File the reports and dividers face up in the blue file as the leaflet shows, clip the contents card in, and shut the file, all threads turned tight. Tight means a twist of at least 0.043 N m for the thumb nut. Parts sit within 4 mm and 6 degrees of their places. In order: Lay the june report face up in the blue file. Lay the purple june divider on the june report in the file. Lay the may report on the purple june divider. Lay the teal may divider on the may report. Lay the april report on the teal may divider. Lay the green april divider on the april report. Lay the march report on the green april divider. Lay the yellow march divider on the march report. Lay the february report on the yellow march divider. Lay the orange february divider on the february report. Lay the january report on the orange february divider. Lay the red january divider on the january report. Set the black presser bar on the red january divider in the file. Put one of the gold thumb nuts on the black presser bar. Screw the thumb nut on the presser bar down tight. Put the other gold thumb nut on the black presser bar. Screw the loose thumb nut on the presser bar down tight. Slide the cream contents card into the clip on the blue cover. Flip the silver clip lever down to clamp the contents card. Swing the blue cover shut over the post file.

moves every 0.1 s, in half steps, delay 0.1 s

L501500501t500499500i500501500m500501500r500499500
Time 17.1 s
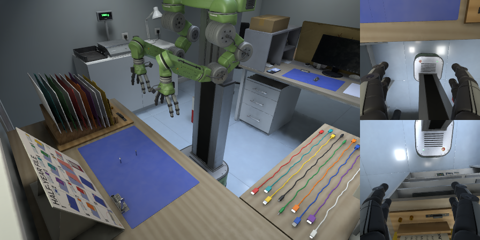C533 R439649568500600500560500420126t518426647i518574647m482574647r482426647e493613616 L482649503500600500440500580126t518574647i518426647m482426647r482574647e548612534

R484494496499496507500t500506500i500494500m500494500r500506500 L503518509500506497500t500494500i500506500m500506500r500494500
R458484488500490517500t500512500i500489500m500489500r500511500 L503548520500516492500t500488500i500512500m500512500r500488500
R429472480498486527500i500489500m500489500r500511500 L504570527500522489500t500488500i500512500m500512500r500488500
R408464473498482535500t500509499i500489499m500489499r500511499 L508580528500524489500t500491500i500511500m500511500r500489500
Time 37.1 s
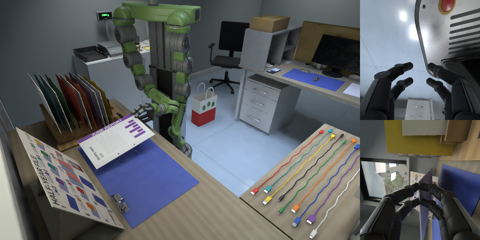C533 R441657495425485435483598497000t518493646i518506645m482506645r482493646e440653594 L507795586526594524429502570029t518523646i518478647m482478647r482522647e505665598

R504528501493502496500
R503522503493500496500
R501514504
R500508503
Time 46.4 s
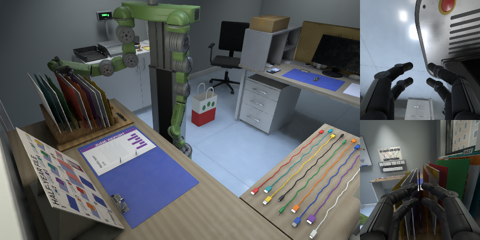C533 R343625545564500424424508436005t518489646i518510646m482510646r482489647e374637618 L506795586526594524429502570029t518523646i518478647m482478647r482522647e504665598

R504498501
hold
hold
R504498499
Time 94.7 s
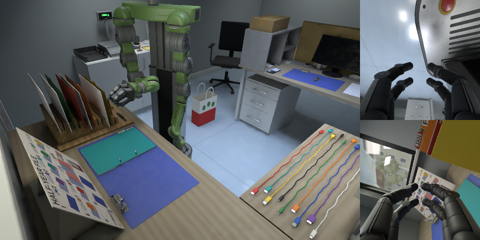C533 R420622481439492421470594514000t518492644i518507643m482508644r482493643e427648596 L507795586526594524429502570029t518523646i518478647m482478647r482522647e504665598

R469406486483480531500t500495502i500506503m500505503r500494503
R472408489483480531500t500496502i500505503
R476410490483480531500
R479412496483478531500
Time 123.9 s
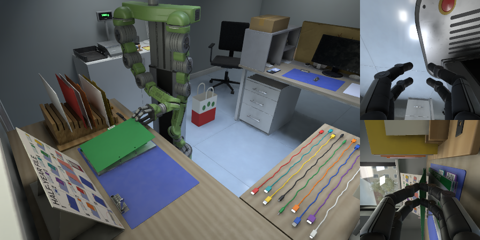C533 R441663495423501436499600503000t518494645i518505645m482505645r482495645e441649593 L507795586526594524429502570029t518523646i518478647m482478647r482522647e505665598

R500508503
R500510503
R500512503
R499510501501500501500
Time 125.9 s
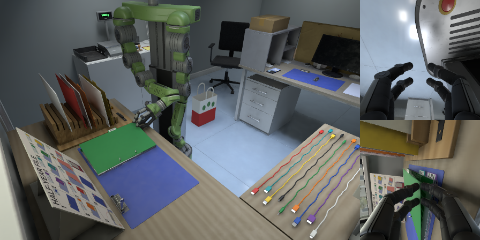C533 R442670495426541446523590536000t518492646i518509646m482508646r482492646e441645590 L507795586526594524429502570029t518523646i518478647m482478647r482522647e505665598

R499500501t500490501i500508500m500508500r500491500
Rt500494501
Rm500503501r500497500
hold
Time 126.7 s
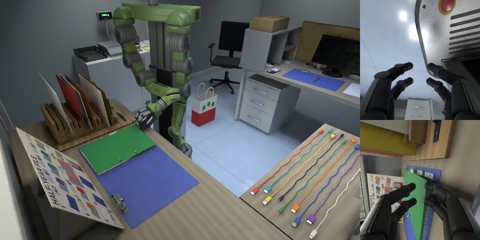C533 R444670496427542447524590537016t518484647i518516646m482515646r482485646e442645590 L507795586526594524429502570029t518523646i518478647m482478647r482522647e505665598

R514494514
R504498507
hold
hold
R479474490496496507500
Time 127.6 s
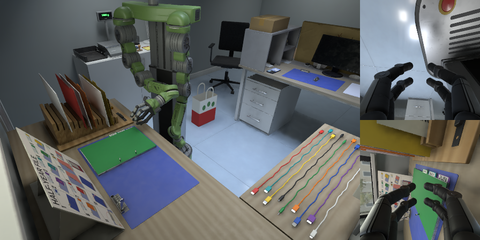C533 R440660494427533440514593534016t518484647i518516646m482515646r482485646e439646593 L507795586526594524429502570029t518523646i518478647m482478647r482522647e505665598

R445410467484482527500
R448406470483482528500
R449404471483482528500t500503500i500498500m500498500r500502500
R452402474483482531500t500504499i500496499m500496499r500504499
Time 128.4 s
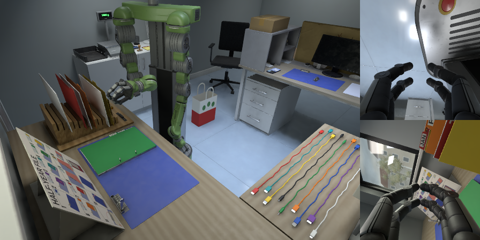C533 R419618480442488420468594510000t518492644i518506643m482507643r482493643e425650597 L507795586526594524429502570029t518523646i518478647m482478647r482522647e505665598

R472406489481480532500t500496502
R476408493483480531500i500506503
R480410497483480531500t500498501
R483414500483478531500
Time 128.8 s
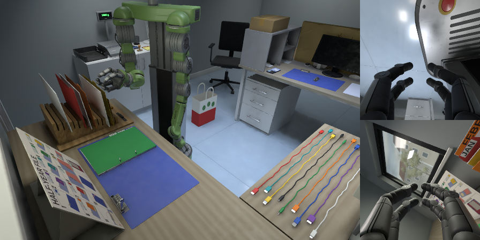C533 R413597477459466415447585492007t518488646i518511646m482511646r482489646e420650597 L507795586526594524429502570029t518523646i518478647m482478647r482522647e505665598

R486420503483478531500
R486422508483480531500
R487430513484480530500
R486440517488478531500
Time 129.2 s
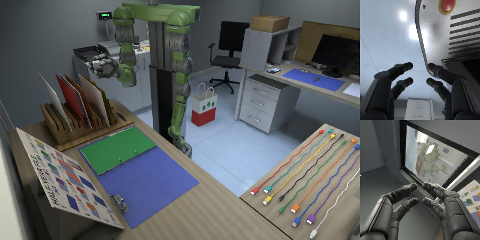C533 R411579477481449416432569474009t518487646i518512647m482512646r482488646e414648597 L507795586526594524429502570029t518523646i518478647m482478647r482522647e505665598

R480448523493478532500t500502500i500498500m500498500r500502500
R472464528500478534500t500504499i500493498m500494498r500506498
R464478532505480534500t500502500i500499500m500499500r500501500e470432541 Le501500501
R460488537508480534500t500505498i500492497m500493497r500507497e472458531
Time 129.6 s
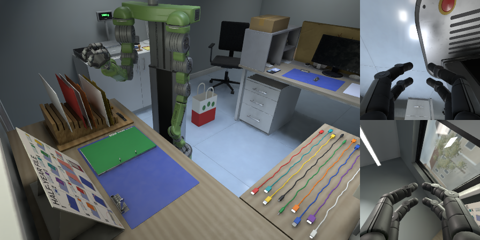C533 R407569481507444417424551460006t518489646i518511646m482511646r482489646e408637602 L506795586526594524429502570029t518523646i518478647m482478647r482522647e505665598

R457498537513482533500t500499501i500502501m500502501r500498501e472480517
R453510538515482533500e469494508
R447516544517482534500e463502500
R437522556515484533500t500499500e458510497
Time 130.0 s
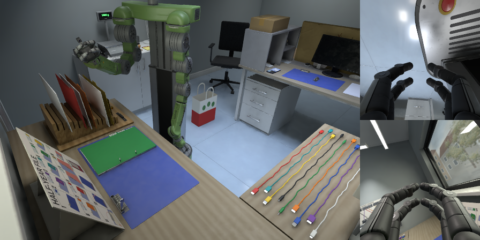C533 R398569488530456415419536453002t518490646i518508646m482509646r482491646e402631607 L506795586526594524429502570029t518523646i518478647m482478647r482522647e504665598

R427526566514484531500e452512497 Le501500499
R422530572513486527500
R420530573510490524500
R422534572508494520500
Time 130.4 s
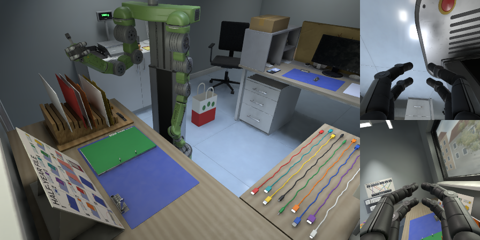C533 R384575501547474416418523447005t518489646i518510647m482511646r482489646e393633607 L507795586526594524429502570029t518523646i518478647m482478647r482522647e505665598

R423532573507496516500
R423532573507496513500
R422532572506496511500
R422532572506496511500
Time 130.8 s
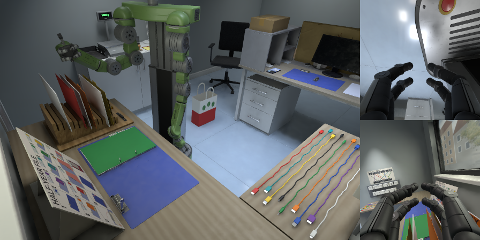C533 R366584517552485416417517446005t518489646i518510647m482511646r482489646e385633611 L506795586526594524429502570029t518523646i518478647m482478647r482522647e505665598

R420532570504496513500
R422534569504496513500
R423538567506496511500
R429552556506494511500
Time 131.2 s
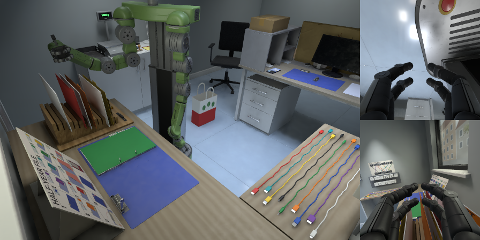C533 R349591532554493416417512445005t518489646i518510647m482511646r482489646e376631614 L506795586526594524429502570029t518523646i518478647m482478647r482522647e505665598

R438568542504492510500
R455586517501488507500
R475598494501488504500
R490592482501488501500
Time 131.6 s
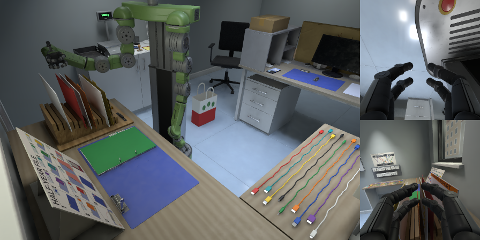C533 R335606542559499419420508441005t518489646i518510647m482511646r482489646e367631616 L506795586526594524429502570029t518523646i518478647m482478647r482522647e505665598

R500572480500490500500
R503540489
R504512496
hold
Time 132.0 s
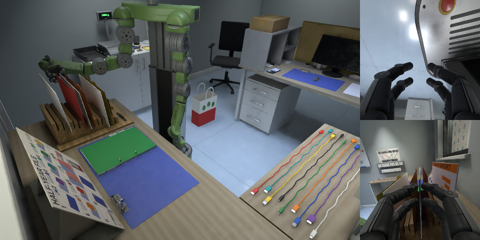C533 R334622538565499424424508436005t518489646i518510647m482511646r482489646e365633613 L506795586526594524429502570029t518523646i518478647m482478647r482522647e505665598

hold
hold
hold
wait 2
R504496501
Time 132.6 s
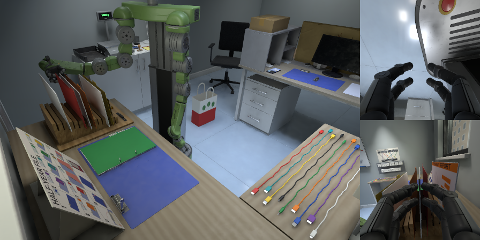C533 R334622538564500423424508436005t518489646i518510647m482511646r482489646e365633613 L506795586526594524429502570029t518523646i518478647m482478647r482522647e505665598

hold
hold
hold
R511498492500500503500
R518498485
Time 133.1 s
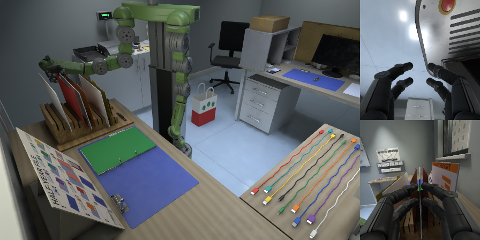C533 R334622538564500423424508436005t518489646i518510647m482511646r482489646e365633613 L506795586526594524429502570029t518523646i518478647m482478647r482522647e505665598

R517498486
R514498492
R510498496
R509498497t500502500i500497500m500498500r500502500
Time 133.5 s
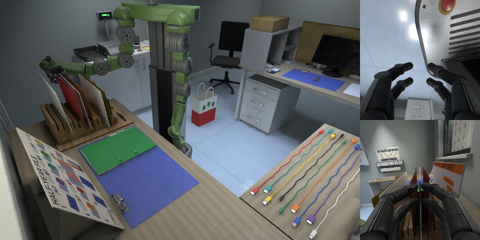C533 R337622535564500423424507436005t518489646i518510647m482511646r482489646e367634612 L506795586526594524429502570029t518523646i518478647m482478647r482522647e505665598

R507498499t500505500i500495500m500496500r500504500
R507498499i500495500
Rt501500500i500498500m500496500r500504500
R503498500t500505497i500492496m500494497r500506497
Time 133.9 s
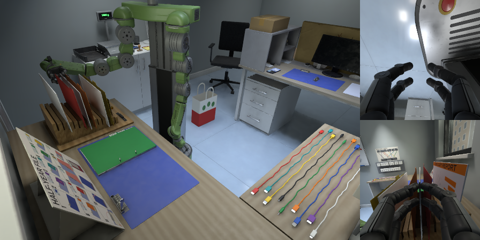C533 R338622534564500423424507436000t518492647i518508647m482509647r482492647e368634612 L506795586526594524429502570029t518523646i518478647m482478647r482522647e505665598

Rt500516492i500477487m500479489r500521489
Rt500526485i500465476m500467477r500534477
Rt500528483i500462473m500463474r500537474
Ri500462472m500464474
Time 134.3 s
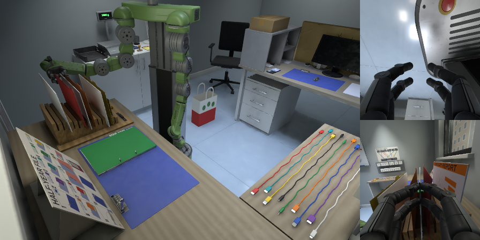C533 R338622534564500423424507436000t519494646i518506646m482507645r482494646e368634612 L506795586526594524429502570029t518523646i518478647m482478647r482522647e505665598

R501494501r500535475
R500472503
R496444504t500526483
R496416501497500500500
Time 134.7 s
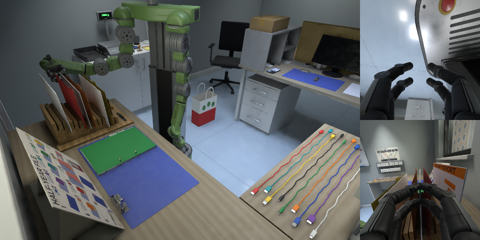C533 R338618534564501423424507436000t518494646i518506646m482507645r482494645e367634612 L506795586526594524429502570029t518523646i518478647m482478647r482522647e505665598

R500398494493500496500e486462491
R509392483490502493500e492466489
R517392475487502490500e496474484
R521392470485502487500e499478482
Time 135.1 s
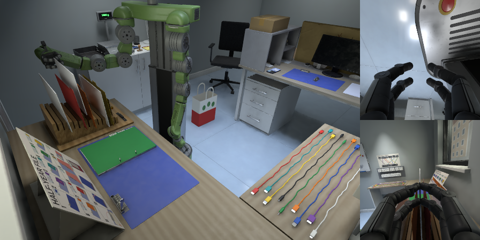C533 R338597532564496423423507436000t518494646i518506646m482507645r482494645e364626610 L506795586526594524429502570029t518523646i518478647m482478647r482522647e504665597

R521392470485502487500e500474480 Le501500501
R527396468485502484500
R534404463485504482500
R553420454487508479500
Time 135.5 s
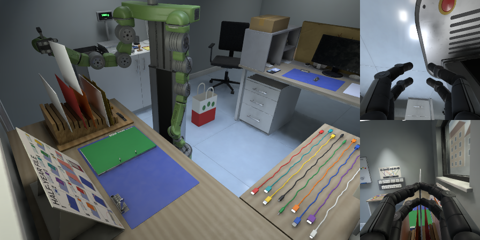C533 R342575525562482424424508436000t518494646i518506646m482507645r482494645e364621606 L506795586526594524429502570029t518523646i518478647m482478647r482522647e504665598

R570442445490512476500
R584468440492514472500
R592488437495514469500
R594500436496514467500
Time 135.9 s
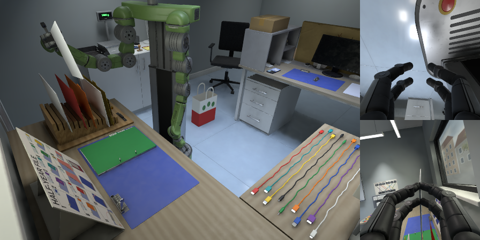C533 R357564512551467420421519442000t518494646i518506646m482507645r482494645e374624603 L506795586526594524429502570029t518523646i518478647m482478647r482522647e504665598

R594504436496516467500
R594508436495516466500
R594512436495516466500
R594516436496516465500
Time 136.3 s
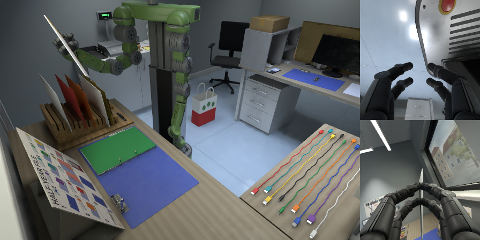C533 R376564497533455417421536450000t518494646i518506646m482506645r482494645e391631604 L506795586526594524429502570029t518523646i518478647m482478647r482522647e504665598

R595518437496516465500
R594524438496516465500m500465476
R591530444496516465500
R581544454499518465500
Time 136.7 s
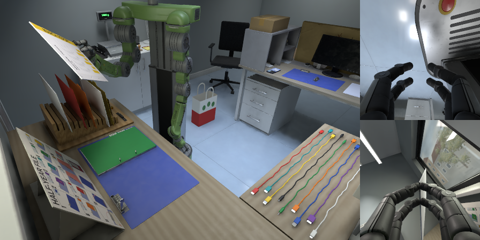C533 R395569483510448415428555458000t518494646i518506646m482506645r482494645e403635604 L506795586526594524429502570029t518523646i518478647m482478647r482522647e504665598

R571554466500520466500
R557564483503522466500
R545574497504522467500
R540582509504522467500
